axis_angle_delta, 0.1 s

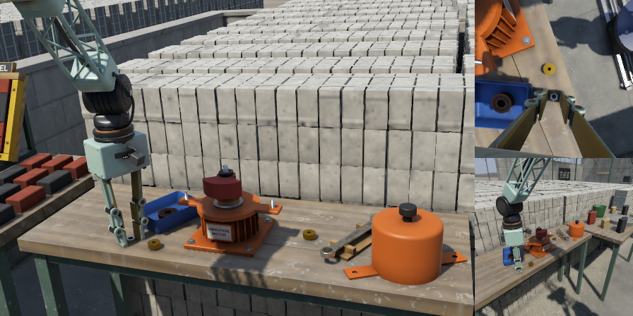R 933 166 825, 0 0 -100, -88 48 0, 34. Camera -12 -505 1402, 87 35 -34, 35 -93 -7

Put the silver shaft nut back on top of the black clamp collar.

rotation: 0.10 -0.99 -0.09 0.1; gripper: 0.0
